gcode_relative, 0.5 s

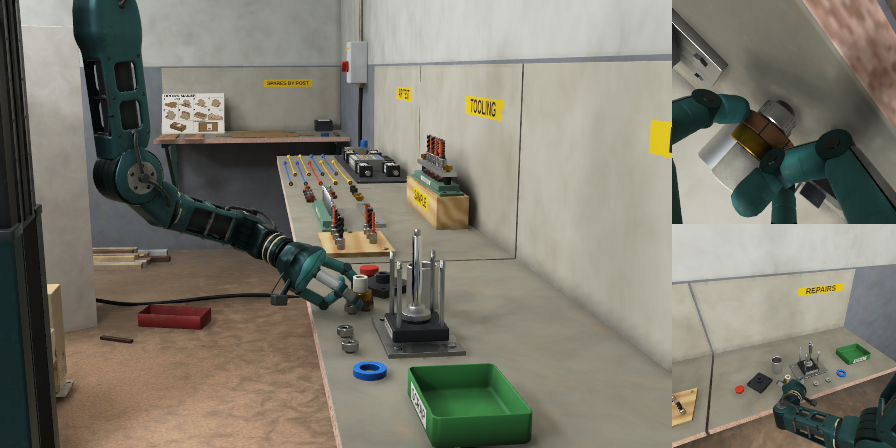R 469 33 13, 77 -14 -62, -7 95 -29, 46, tips 0 -36 145, -19 -11 99, -31 18 156. Base. Camera 192 -1298 433, 18 96 -20, 98 -18 -1

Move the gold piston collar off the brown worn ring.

G91 G1 X0.0 Y0.0 Z0.0 A0.0 B0.0 C0.0 S53.5
M100 (thumb) 0.0 3.0 -0.6
M100 (middle) -1.5 1.1 -1.6
